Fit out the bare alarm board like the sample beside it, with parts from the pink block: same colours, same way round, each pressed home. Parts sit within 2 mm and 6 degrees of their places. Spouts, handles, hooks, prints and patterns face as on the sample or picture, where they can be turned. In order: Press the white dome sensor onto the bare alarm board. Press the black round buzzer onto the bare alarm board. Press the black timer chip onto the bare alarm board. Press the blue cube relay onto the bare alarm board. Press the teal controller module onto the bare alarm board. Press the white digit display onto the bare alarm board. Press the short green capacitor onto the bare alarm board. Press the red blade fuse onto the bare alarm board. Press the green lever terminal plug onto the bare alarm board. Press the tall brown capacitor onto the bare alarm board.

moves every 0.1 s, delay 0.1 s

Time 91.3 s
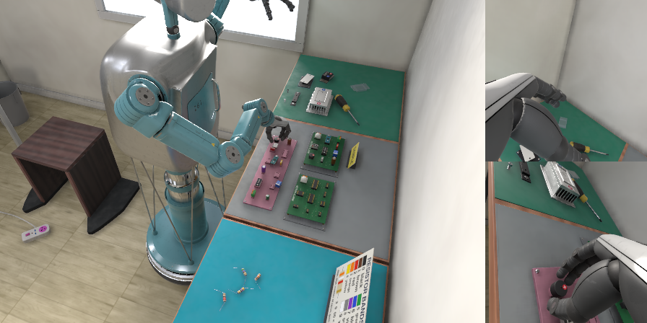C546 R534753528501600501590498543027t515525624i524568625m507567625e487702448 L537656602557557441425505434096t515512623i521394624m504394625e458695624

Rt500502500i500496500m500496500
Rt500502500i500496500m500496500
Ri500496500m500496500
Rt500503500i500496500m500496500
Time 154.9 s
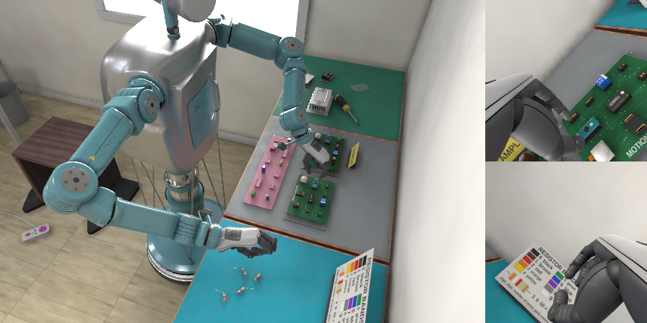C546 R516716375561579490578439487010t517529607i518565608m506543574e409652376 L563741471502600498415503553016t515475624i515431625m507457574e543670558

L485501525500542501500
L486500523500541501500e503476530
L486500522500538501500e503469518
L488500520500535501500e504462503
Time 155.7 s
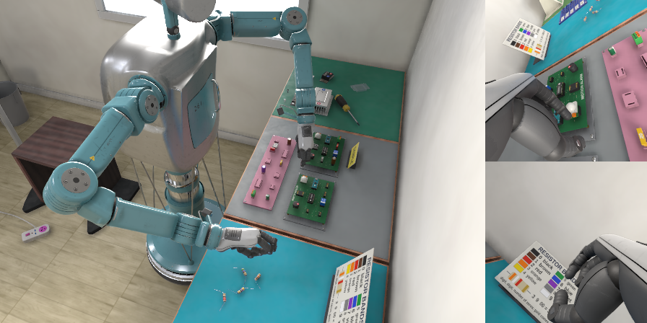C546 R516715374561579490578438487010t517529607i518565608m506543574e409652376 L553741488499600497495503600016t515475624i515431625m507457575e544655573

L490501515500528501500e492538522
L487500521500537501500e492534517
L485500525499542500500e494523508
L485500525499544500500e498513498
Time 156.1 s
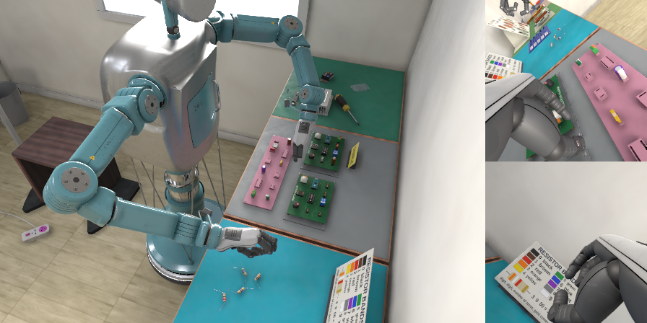C546 R516715375561579490578439487010t517529607i518565608m506543574e409652376 L549741494497600498531503595016t515475624i515431625m507457575e542666580

L485499524499544500500e500506491
L485500524500544500500e502503487
L485500524500544500500e503500485
L485501525500544500500e503499484
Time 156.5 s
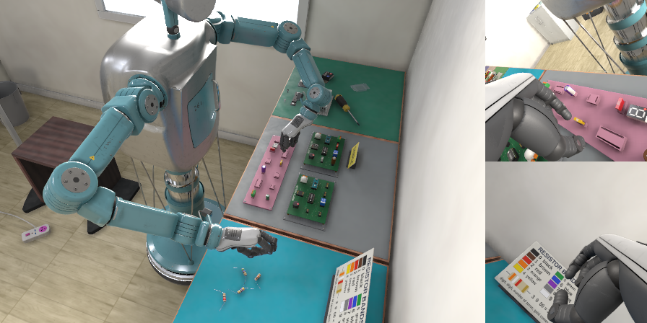C546 R516716375561579490578439487010t517529607i518565608m506543574e409652376 L542741505496600498585504553016t515475624i515431625m507457575e542670576

L485500524500544500500e503496484
L486500524501543499500
L487505522501539499500
L489510518501533500500
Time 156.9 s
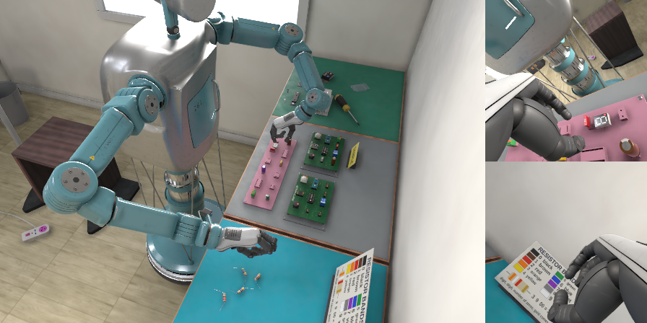C546 R516716375561579490578439487010t517529607i518565608m506543574e409652376 L535741515495600500600505494016t515475624i515431625m507457575e543669572

L492516512501522500500
L496519507500511500500
L499517503500504500500
L500511501
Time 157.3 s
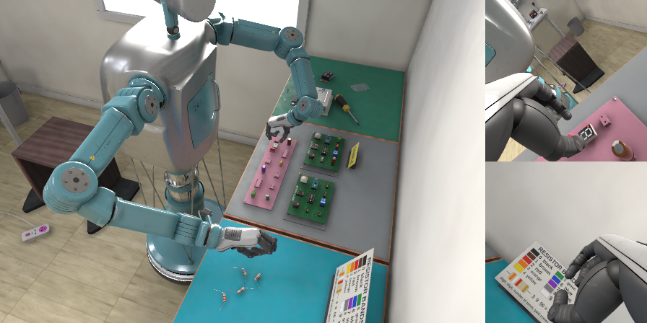C546 R516716375561579490578439487010t517529607i518565608m506543574e409652376 L532747520495600501594505467016t515475624i515431625m507457575e542673569

L500505500
hold
hold
hold
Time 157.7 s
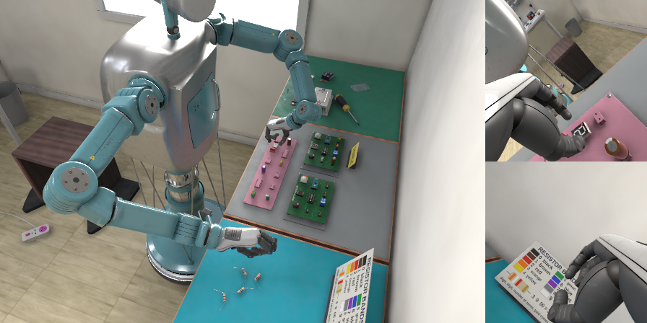C546 R516715375561579490578439487010t517529607i518565608m506543574e409652376 L532749520495600502594505467016t515475624i515431625m507457575e542673569

L501501499
L501503499500500499500
L500504499500501498500
L500505500
L500505500
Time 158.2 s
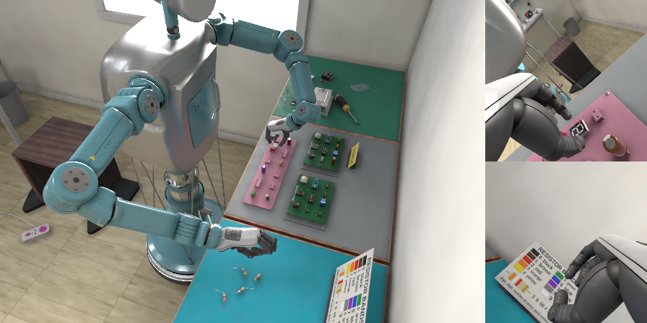C546 R516715375561579490578439487010t517529607i518565608m506543574e409652376 L533750519497600502594503466016t515475624i515431625m507457575e542674568

L500505500
L500505500e500500497
L500505500e500500497
L500504500e500501498
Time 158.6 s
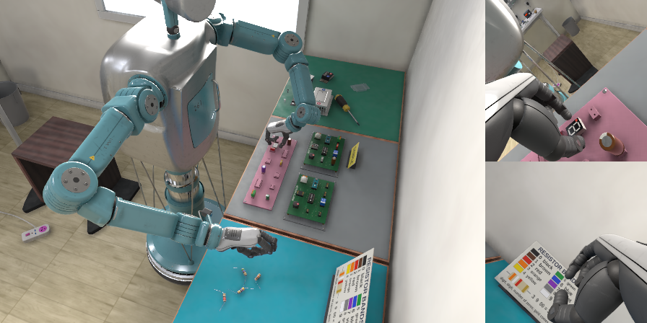C546 R516715375561579490578439487010t517529607i518565608m506543574e409652376 L533753519497600502594503466016t515475624i515431625m507457575e541674567

L500503500
hold
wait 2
Lt500496500i500505500
hold
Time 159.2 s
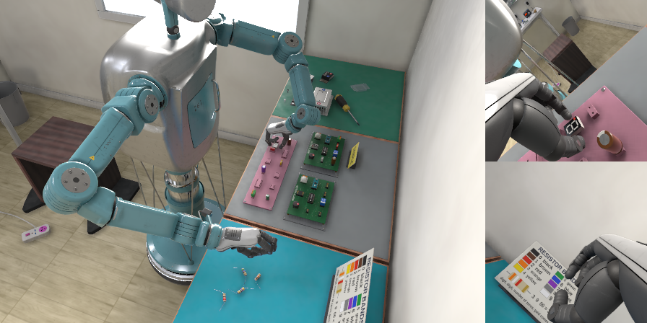C546 R516715375561579490578439487010t517529607i518565608m506543574e409652376 L533754519497600502594503466016t515475624i515431625m507457575e541675567

Lt500496500i500506500
Lt500497500i501506500
Lt500497500i501506500
Lt500497500i501506500
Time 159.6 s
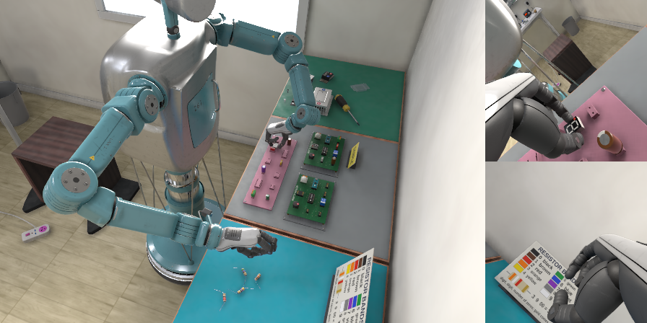C546 R516715375561579490578439487010t517529607i518565608m506543574e409652376 L533754519497600502594503466009t515471624i515437626m507457574e541675567

Lt500499500i500503499
Lt501494498i501507497m500500498
Lt501488497i502511496m500500497
Lt501487496i502511496m500500497
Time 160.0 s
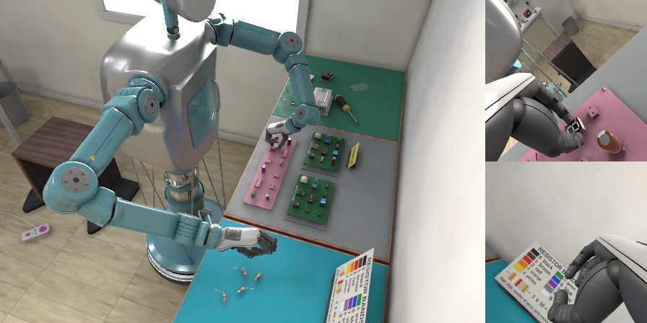C546 R516715375561579490578439487010t517529607i518565608m506543574e409652376 L533753519497600502594503466007t515471624i516440625m507457574e541675567

Lt501487496i502512496m500500497
Lm500500497
Lm500500497
Lm500500497
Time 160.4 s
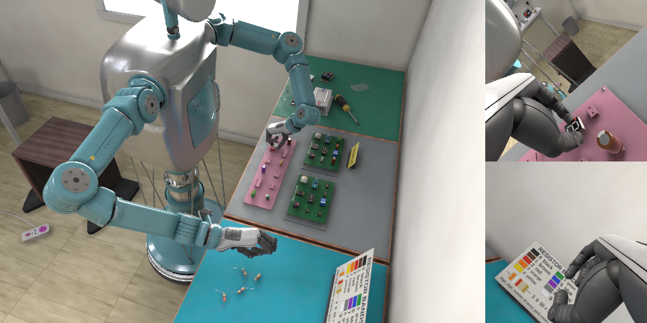C546 R516716375561579490578439487010t517529607i518565608m506543574e409652376 L533754519497600502594503466006t515469624i516440625m507457570e541675567

hold
Lm500500497
L500499500
L500497500m500500497
L500494500
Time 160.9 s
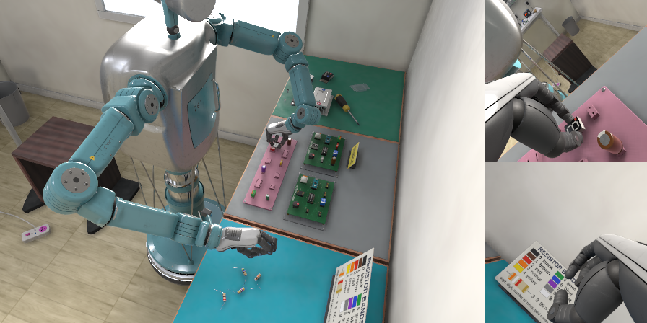C546 R516716375561579490578439487010t517529607i518565608m506543574e409652376 L533753519497600502594503466006t515469624i516440625m507456566e541675567

L500491500
L500483500m500499499
L500474499500499500500
L503473492500494500500
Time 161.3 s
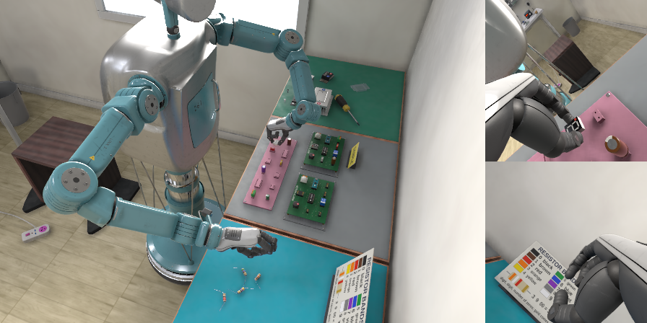C546 R516716375561579490578439487010t517529607i518565608m506543574e409652376 L533746519497600502594503467006t515469624i516440625m507456563e542671569

L506480482500487501500
L509489468500476501500e501497488
L513496455500466500500e500501483
L515499447500461499500e499504481
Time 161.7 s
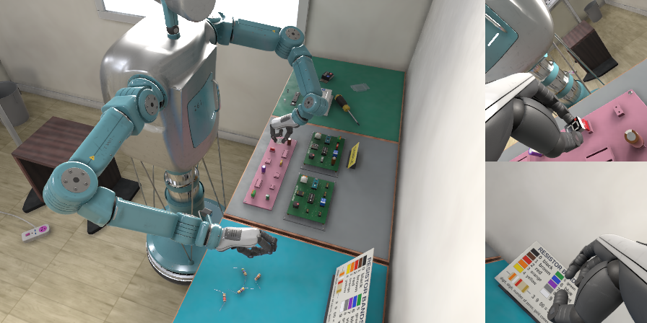C546 R516715375561579490578439487010t517529607i518565608m506543574e409652376 L537740507497600501600503498006t515469624i516440625m507455563e543670565

L516501444499459499500e498506482
L516501443499457499500e498505483
L516500443499457499500e498504483
L516500443499457499500t502488497i501512496m500499499e498502482
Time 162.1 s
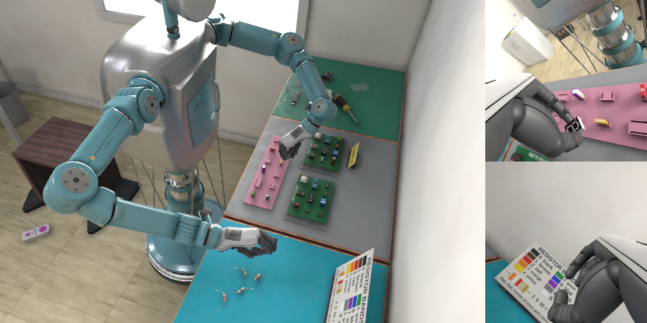C546 R516716375561579490578439487010t517529607i518565608m506543574e409652376 L543740487497600499587503549006t515469624i516440625m507455563e542671559

L516501443499457499500e498499480
L515503447499460499500
L513507453500465499500
L509513467499475499500
